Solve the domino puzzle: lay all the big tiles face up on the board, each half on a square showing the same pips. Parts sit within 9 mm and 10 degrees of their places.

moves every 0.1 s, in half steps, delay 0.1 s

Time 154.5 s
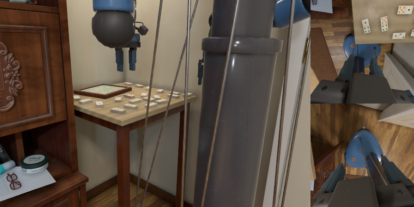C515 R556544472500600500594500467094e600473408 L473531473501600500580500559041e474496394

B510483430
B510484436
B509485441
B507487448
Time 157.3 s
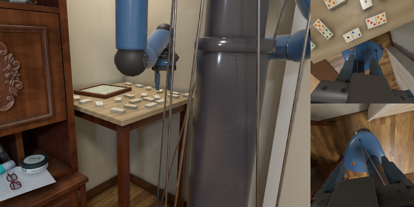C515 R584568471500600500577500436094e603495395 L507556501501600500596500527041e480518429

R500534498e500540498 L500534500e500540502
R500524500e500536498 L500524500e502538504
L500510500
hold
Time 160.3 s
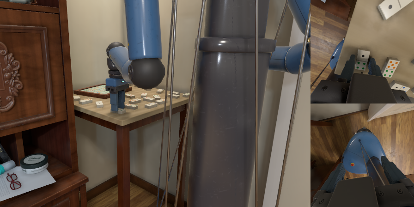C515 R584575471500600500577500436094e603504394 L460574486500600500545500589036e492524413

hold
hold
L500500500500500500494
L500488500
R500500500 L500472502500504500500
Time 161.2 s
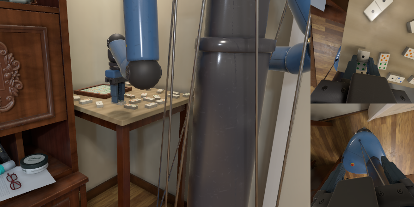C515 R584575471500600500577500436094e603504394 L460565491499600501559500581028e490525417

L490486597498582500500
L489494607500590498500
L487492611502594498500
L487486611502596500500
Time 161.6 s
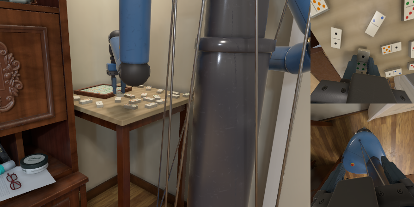C515 R584575471500600500577500436094e603504394 L457562513500600500595500530028e481527438

L489478611502596502500
L489472611502596500500
L487468611500596500500
L488464613500596500500
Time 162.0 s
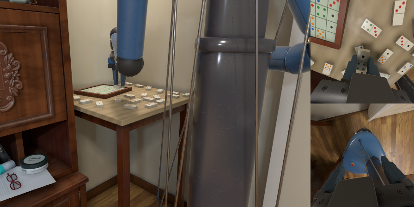C515 R584575471500600500577500436094e603504394 L455557538501600500591499458028e475523461

L488462613502596500500
L489462611502596500500
L489460611502596500500
L487456611502596500500
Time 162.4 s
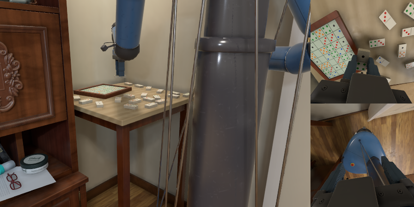C515 R584575471500600500577500436094e603504394 L452549563501600499539499408028e470511485

L487454607502592500500
L489456599504586500500
L491464581504570500500
L494472559502550502500
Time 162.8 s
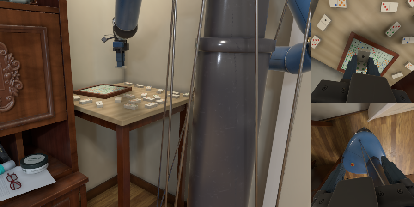C515 R584575471500600500577500436094e603504394 L450539586501600499472499404028e467490506

L496482532502528502500
L499492512502512500500
L498500502
hold
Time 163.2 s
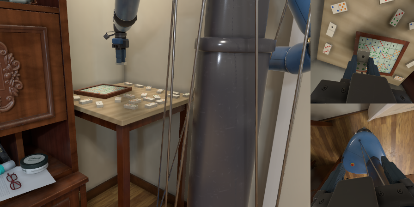C515 R584575471500600500577500436094e603504394 L449536592500600500454500411028e466478514

hold
hold
R500504500 L502504500
R500514500e500516500 L500514500e500514502
R500528500e500532500 L500528500e500530502
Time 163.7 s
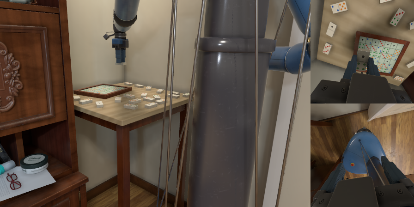C515 R584575471500600500577500436094e603504394 L449536592500600500455500411028e465478514

R500542500e500540500 L500542500e500540500
R500552500e500540502 L500550500e500538500
R500544500e500538500 L500544500e500536500
R500534500e500538500 L500534500e500536500
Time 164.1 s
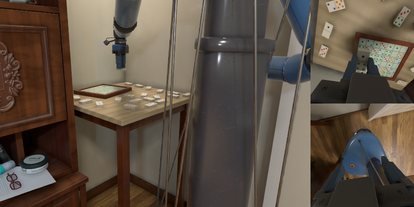C515 R584584471500600500577500436094e603512395 L449546592500600500455500411028e465486514

R500534498e500538498 L500532500e500538500
R500538498e500540498 L500538498e500540500
R500538500e500540500 L500538500e500540500
R500540500e500540500 L500540500e500538500
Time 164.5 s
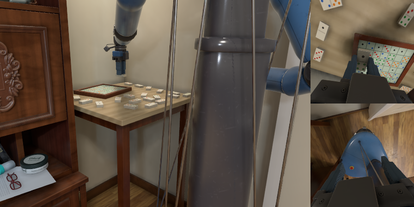C515 R584593471500600500577500436094e603520394 L449554592500600500455500411028e465494514

R500538500e500538500 L500538500e500538500
R500530500e500538498 L500528500e500538500
R500514500e500528498 L500514500e500528500
hold
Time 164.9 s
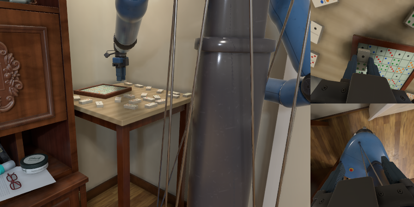C515 R584601471500600500577500436094e603529394 L449562592500600500455500411028e465503514

hold
hold
hold
L500508500
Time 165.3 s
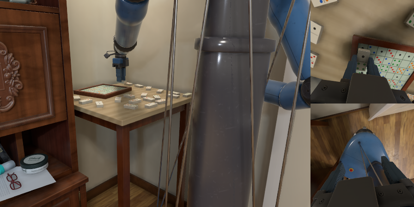C515 R584601471500600500577500436094e603530394 L449562592500600500455500411028e465504514

L500514500
L500510500
L500504498
hold
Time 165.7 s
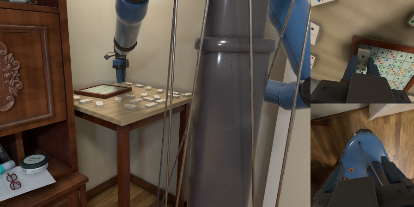C515 R584601471500600500577500436094e603530394 L449564592500600500455500411028e465504514

hold
L500500500
hold
L502500500
L502504500
L502510500
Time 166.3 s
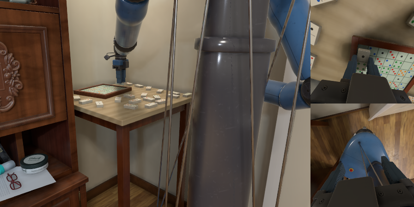C515 R584601471500600500577500436094e603530394 L449565592500600500455500411028e465505514

L502516500
L500518500
L500518500
L500514500
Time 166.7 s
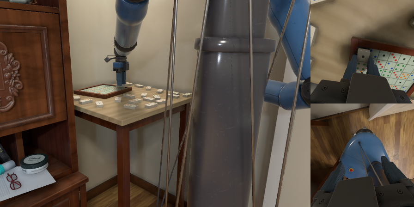C515 R584601471500600500577500436094e603530394 L449569592500600500455500411028e466505514

L504506500
L506502502500500500510
L506500502500500500506
hold
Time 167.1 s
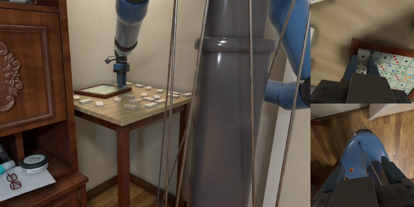C515 R584601471500600500577500436094e603530394 L450570592500600500455500411028e466504514

hold
L500500500
hold
hold
hold
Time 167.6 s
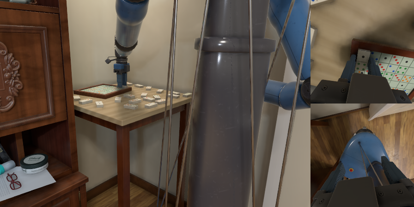C515 R584601471500600500577500436094e603530394 L450570592500600500455500411034e466504514

R500496500 L500496500
R500486500e500486500 L500486500e500486500
R500470500e500468500 L500470500e500468500
R500458498e500458500 L500456500e500458500
R500450498e500458498 L500448498e500462498
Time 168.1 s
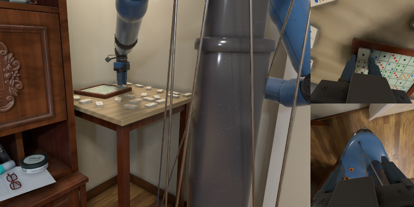C515 R584597471500600500577500436094e603527394 L450567592500600500455500411034e466501514

R500450500e500460498 L500450498e502464498
R500458500e498460500 L500458500e500460500
R500460500e500460500 L500462500e500458500
R500460500e500460500 L500460500e500458500
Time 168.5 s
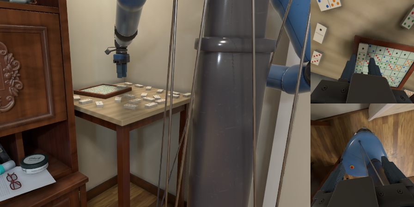C515 R584587471500600500577500436094e603518394 L450556592500600500455500411034e466492514

R500462500e500460500 L500460498e500460500
R500460500e500460500 L500460498e500460500
R500464500e500460500 L500464500e500458500
R500476500e498464502 L500476500e500458502
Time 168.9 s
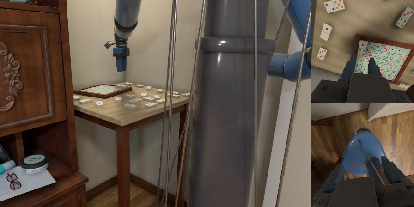C515 R584578471500600500577500436094e603509394 L450547592500600500455500411034e466483514

R500490500 L500490500
hold
hold
hold
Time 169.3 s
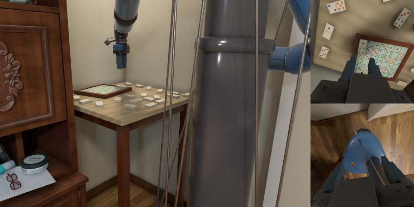C515 R584575471500600500577500436094e603504394 L450544592500600500455500411034e466478514

hold
L509504485500494500500
L518510469500486500507
L527520448500476500500
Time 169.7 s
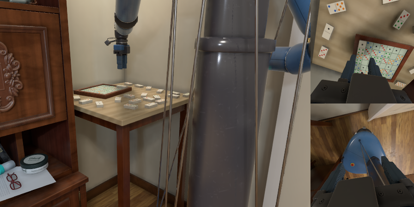C515 R584575471500600500577500436094e603504394 L452545590500600500458500409034e466480513

L535526429500468500500
L546532411500460500500
L552534402498454500500
L553534398498452500500
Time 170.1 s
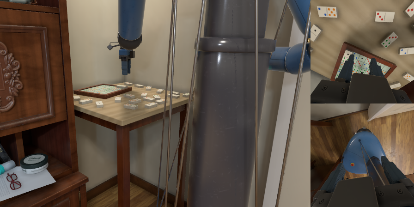C515 R584575471500600500577500436094e603504394 L460551574500600501483501401041e472501498

L553532398498452500500
L553532398498452500500
L553530398500454500500
L553528398500454498500
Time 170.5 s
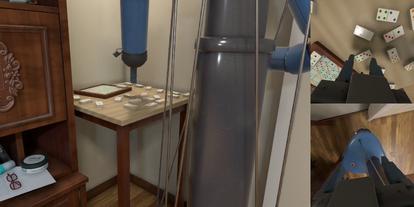C515 R584575471500600500577500436094e603504394 L472558552500600500519500402041e478517477

L553526398498452498500
L553522398498452500500
L551520400498454500500
L550522402498454498500
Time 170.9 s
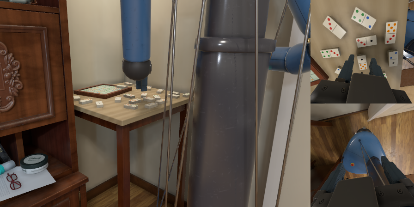C515 R584575471500600500577500436094e603504394 L483563529499600500553501415041e482525455

L548522409500458498500
L539522427500466500500
L527524448498474500500
L514524471498486498500
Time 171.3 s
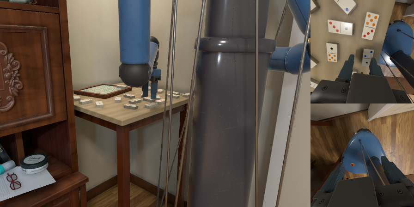C515 R584575471500600500577500436094e603504394 L493568511499600500575501434041e482527435

L507520489500496498500
L502512498
L500506500
hold
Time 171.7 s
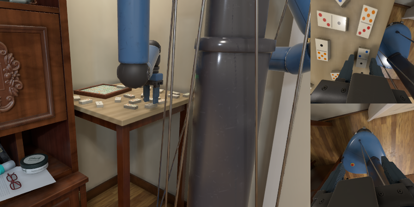C515 R584575471500600500577500436094e603504394 L494571508500600500578500437041e482527431

hold
hold
L500508500
L502516500500500500495
L502514500
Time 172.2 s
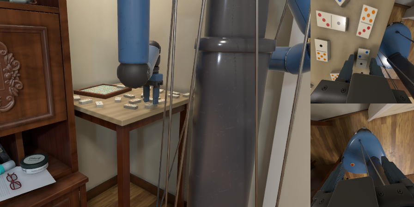C515 R584575471500600500577500436094e603504394 L494572508500600500578500437041e482527430

L500506500500500500483
L500502500
hold
hold
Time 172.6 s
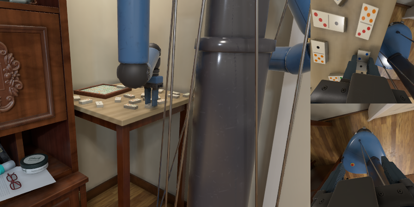C515 R584575471500600500577500436094e603504394 L494574508500600500578500437028e482527430

L500498500500500500494
L500486500
L498472502
L491458515500498500500
L482452529500496500500
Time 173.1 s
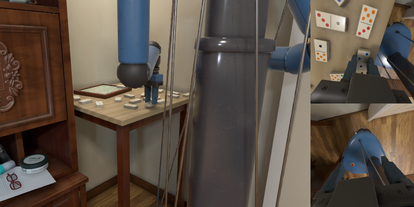C515 R584575471500600500577500436094e603504394 L494571509500600500578500437028e482527431

L467460550500496500500
L455474569498494500500
L444486586498492500500
L438496596500492502500
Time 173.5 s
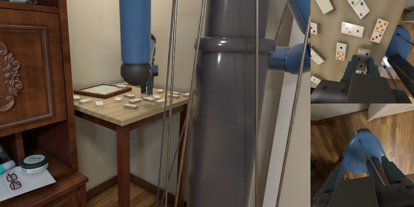C515 R584575471500600500577500436094e603504394 L488563519501600500580499440028e483527443

L435500601502492502500
L435498601502492502500
L436498598502492500500
L436500598502492500500
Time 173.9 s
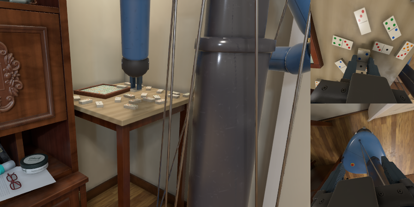C515 R584575471500600500577500436094e603504394 L473562541500600499583499445028e480523464

L435500601502492502500
L435500601502492502500
L438502596502492500500
L444504590502492500500
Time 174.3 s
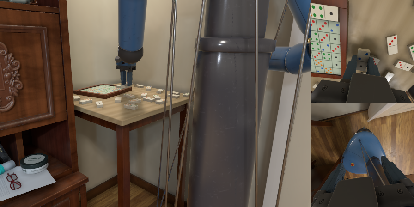C515 R584575471500600500577500436094e603504394 L459562563500600499587499450028e473512485

L455508573502494502500
L468510554502496502500
L482508529
L495504510
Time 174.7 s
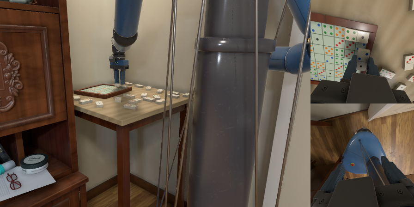C515 R584575471500600500577500436094e603504394 L448564579500600500589500454028e466496502

L500502502500500500500
hold
hold
hold
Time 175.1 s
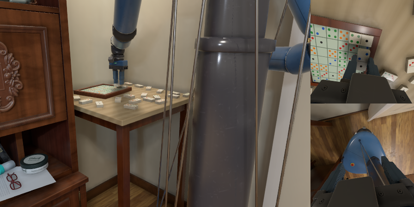C515 R584575471500600500577500436094e603504394 L447565580500600500589500455028e466494503

L500506500
L500510500
L500516500
L500520500
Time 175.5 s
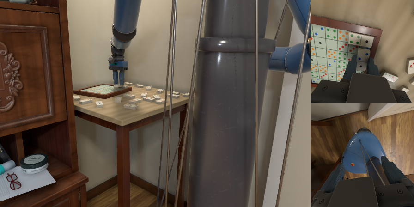C515 R584575471500600500577500436094e603504394 L447566580500600500589500455028e466493504

L502518500
L502512502
L504506502
L506502502500500500510
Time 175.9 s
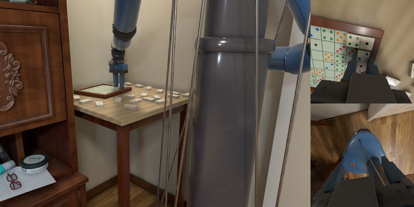C515 R584575471500600500577500436094e603504394 L448570580500600500589500454028e465492505

L504500500500500500506
hold
hold
hold
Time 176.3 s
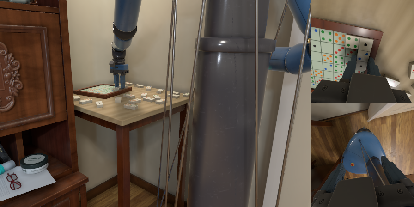C515 R584575471500600500577500436094e603504394 L449570581500600500589500454034e466492505

L500490500
L500482500
L500486500
hold
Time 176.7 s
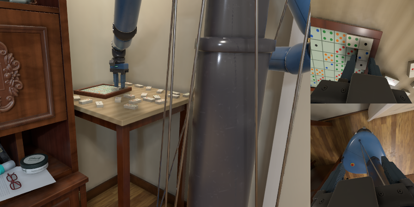C515 R584575471500600500577500436094e603504394 L448568581500600500589500454034e466492505

hold
hold
R500496500 L500496500
R500486500e500488500 L500486500e502488498
R500478500e500476500 L502478498e500478500
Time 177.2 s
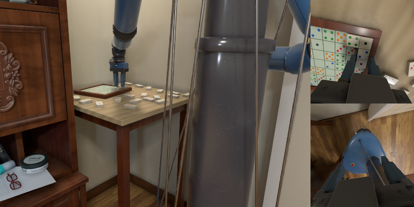C515 R584575471500600500577500436094e603504394 L448567581500600500589500454034e466493504

R500482500e500478500 L500480500e500478500
L500492498e500490500
L500498500
hold
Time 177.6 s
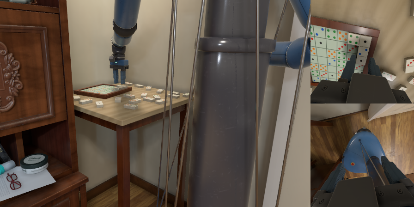C515 R584571471500600500577500436094e603500394 L449564581500600500589500454034e466489504

hold
hold
L505500484500508500500
L510500465500520500507
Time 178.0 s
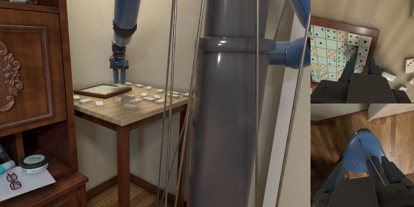C515 R584571471500600500577500436094e603500394 L449564580500600500589500454034e466489504

L516502443500532500500
L523502424500544500500
L530504406500554500500
L531504394500560500500
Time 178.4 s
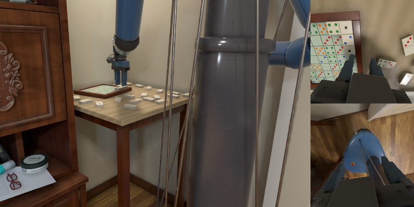C515 R584571471500600500577500436094e603500394 L453564567500600500573500431041e469503491

L533504390498562500500
L535504389498562500500
L535504389500564500500
L533504390500564500500
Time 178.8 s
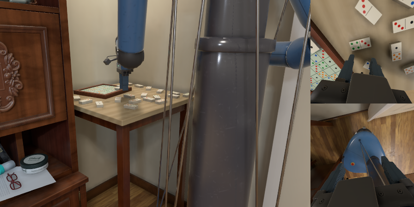C515 R584571471500600500577500436094e603500394 L460565543500600500534500406041e475517468

L533504390498564500500
L533504392498562500500
L531506396498560500500
L530510404498556500500
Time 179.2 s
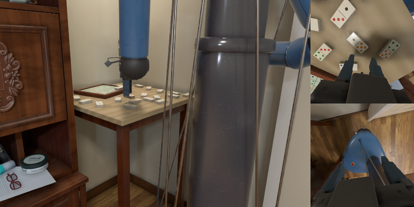C515 R584571471500600500577500436094e603500394 L467566519500600501486500401041e481523444

L525514422500546500500
L516518443500532500500
L510520467498518500500
L503520488
